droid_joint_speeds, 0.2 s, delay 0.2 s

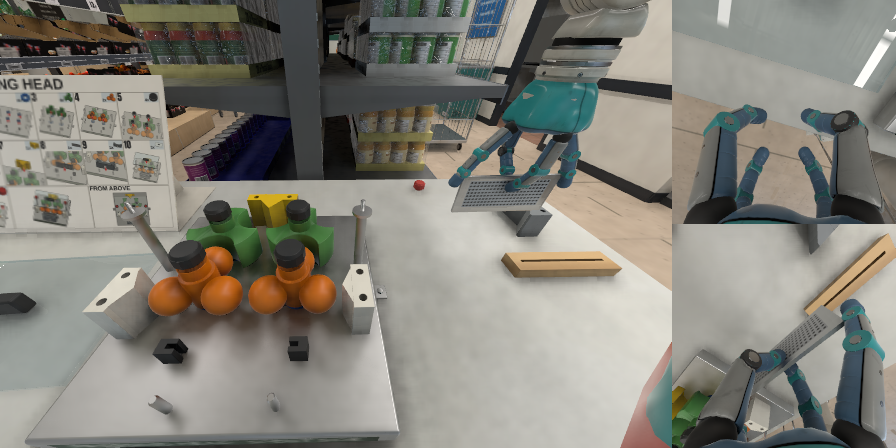R joints 25 101 -43 135 86 -69 -104, 278 -410 971, -1 1 -100, -87 49 1, 0, tips 0 -7 122, 78 0 120, 0 4 123, -81 0 119. L joints 46 73 -61 116 -105 77 -1, 381 340 912, 1 -1 -100, 58 -82 1, 54, tips 0 33 123, 33 0 123, 0 -34 123, -33 0 123. Torso joints 518. Base. Head -30 38. Camera 150 -43 1125, 68 -39 -62, -50 -87 0

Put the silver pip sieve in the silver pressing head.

[0.68, -0.92, -0.15, -0.24, -0.06, -0.72, 0.52, 1.00, 0.000, 0.000, 0.000, 0.000, 0.000, 0.000, 0.000, 0.000, 0.000, 0.000, 0.000, 0.000, 0.00, 0.00, 0.00, 0.00, 0.00, 0.00, 0.00, 0.57, 0.000, 0.000, 0.000, 0.000, 0.000, 0.000, 0.000, 0.000, 0.000, 0.000, 0.000, 0.000, -0.002, 0.000, 0.000, 0.00, 0.00, 0.00]
